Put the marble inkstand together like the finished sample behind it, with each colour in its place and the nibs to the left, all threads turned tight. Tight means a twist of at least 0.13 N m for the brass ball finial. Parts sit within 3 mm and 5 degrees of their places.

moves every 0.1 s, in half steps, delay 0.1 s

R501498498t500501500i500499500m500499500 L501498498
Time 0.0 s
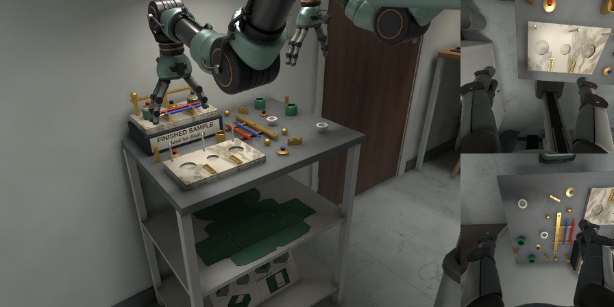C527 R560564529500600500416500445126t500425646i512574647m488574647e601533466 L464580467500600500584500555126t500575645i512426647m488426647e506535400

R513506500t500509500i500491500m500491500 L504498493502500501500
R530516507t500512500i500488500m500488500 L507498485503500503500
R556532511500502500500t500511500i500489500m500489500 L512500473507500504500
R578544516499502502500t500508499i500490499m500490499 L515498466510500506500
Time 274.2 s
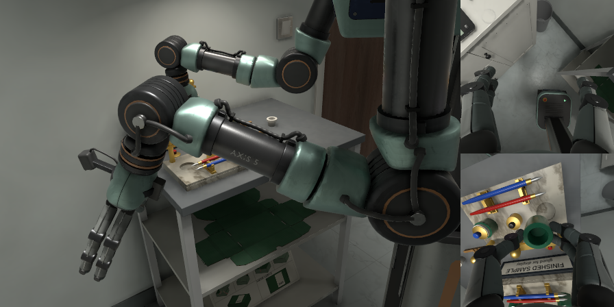C527 R465605478506600505406507466037t500473645i512526646m488528647e539556457 L451590359459591510523500597126t500575645i512426647m488426647e549560334

R489548491500510500500
R497526500
R502508501499504502500
hold
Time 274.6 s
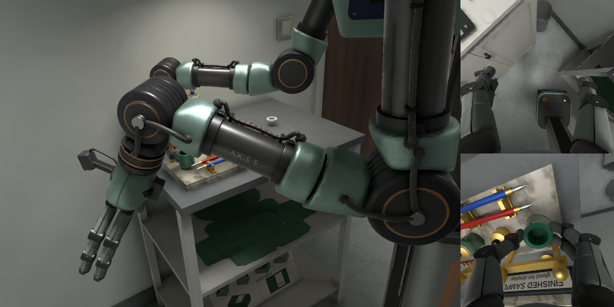C527 R462615475507600505405508470037t500473645i512526646m488528647e536555455 L451590359459591510523500597126t500575645i512426647m488426647e549560334

hold
hold
hold
R502498501
R502498504
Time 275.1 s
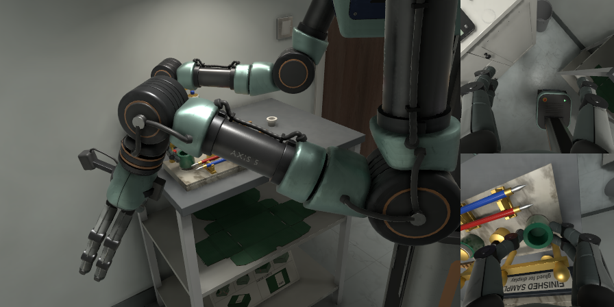C527 R463616475506600504405507471037t500473645i512526646m488528647e537555455 L451590359459591510523500597126t500575645i512426647m488426647e549560334

hold
hold
hold
R503504497503500500500
R503508497504500498500
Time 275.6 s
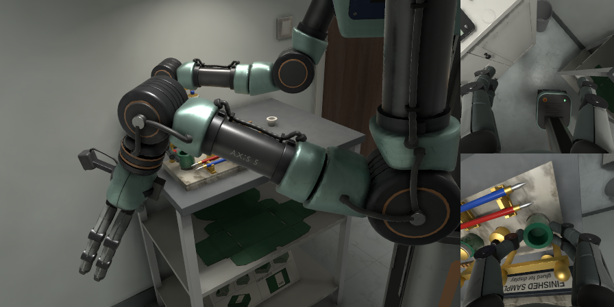C527 R462616475506600504405507471037t500473645i512526646m488528647e537555456 L451590359459591510523500597126t500575645i512426647m488426647e549560334

R503508497
R500504500
R498502499
R498502499497500503500
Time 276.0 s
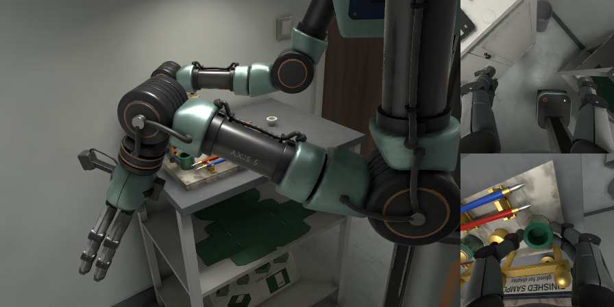C527 R463618475507600506405509471037t500473645i512526646m488528647e536555455 L451590359459591510523500597126t500575645i512426647m488426647e549560334

R504506501494500510500
R509510505492500516500
R509508502493500512500
hold
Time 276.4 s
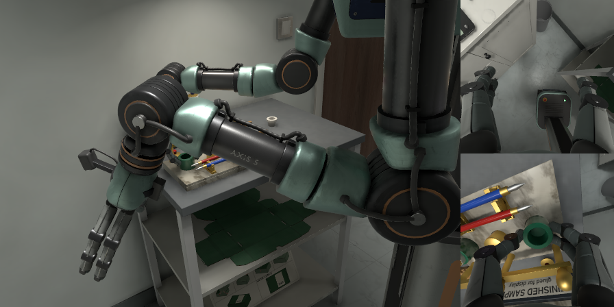C527 R463619475503600503404504471037t500473645i512526646m488528646e540556456 L451590359459591510524500597126t500575645i512426647m488426647e549560334

R503500500499500502500
hold
hold
Rt500513497i500492498m500490498
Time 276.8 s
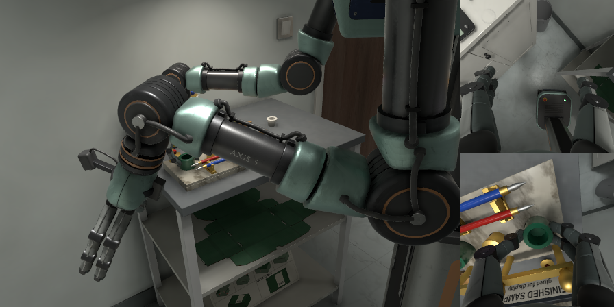C527 R463619475499600501404499471037t500473645i512526646m488528646e541556457 L451590359459591510523500597126t500575645i512426647m488426647e549560334

Rt500504499i500497499m500496499
Rt500499500i500501500m500501500
Rt500498500i500502500m500502500
Rt500497500i500503500m500503500
Rt500496500i500504500m500504500
Rt500495500i500506500m500505500
Rm500503500
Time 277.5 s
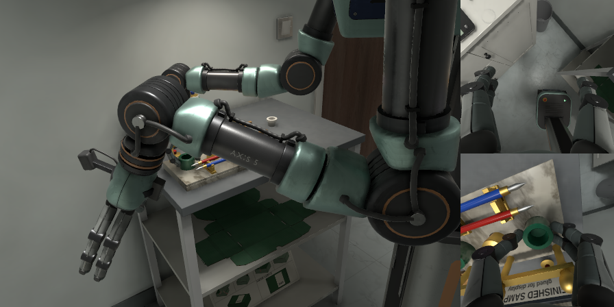C527 R463620475499600501404500471043t500470645i512529646m488531647e541557457 L451590359459591510523500597126t500575645i512426647m488426647e549560334

hold
hold
R500494500
R503478500500498500500
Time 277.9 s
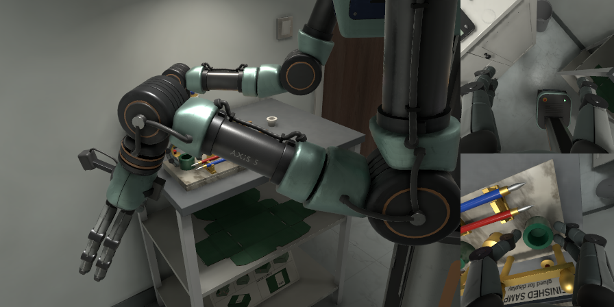C527 R463620475499600501404500471051t500465645i512534646m488534647e541556457 L451590359459591510523500597126t500575645i512426647m488426647e549560334

R507458501500496500500
R521446510500494500500t500504500i500497500m500497500
R535444524500492500500t500501500i500498500m500498500
R550442547500496500500t500504500i500497500m500496500
